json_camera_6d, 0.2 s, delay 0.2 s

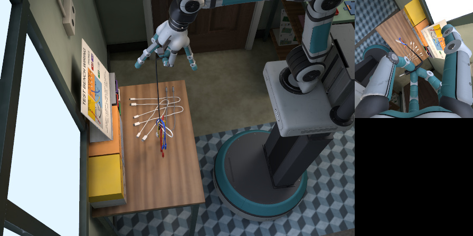R -44 -191 1125, -30 53 79, -20 -85 49, 7, tips 0 -10 132, 89 -29 145, 7 10 133, -6 9 132, -100 -32 140. Base. Camera 2360, 0 -50 -87
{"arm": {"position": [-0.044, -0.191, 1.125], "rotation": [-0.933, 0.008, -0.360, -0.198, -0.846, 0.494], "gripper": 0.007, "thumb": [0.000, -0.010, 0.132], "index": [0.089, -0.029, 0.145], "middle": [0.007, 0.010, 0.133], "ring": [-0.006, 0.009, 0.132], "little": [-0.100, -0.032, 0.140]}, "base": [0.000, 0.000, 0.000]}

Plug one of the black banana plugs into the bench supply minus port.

{"arm": {"position": [-0.044, -0.191, 1.125], "rotation": [-0.933, 0.008, -0.361, -0.198, -0.847, 0.494], "gripper": 0.000, "thumb": [0.000, 0.002, 0.122], "index": [0.089, -0.029, 0.145], "middle": [-0.001, -0.001, 0.122], "ring": [0.000, 0.000, 0.123], "little": [-0.100, -0.032, 0.140]}, "base": [0.000, 0.000, 0.000]}
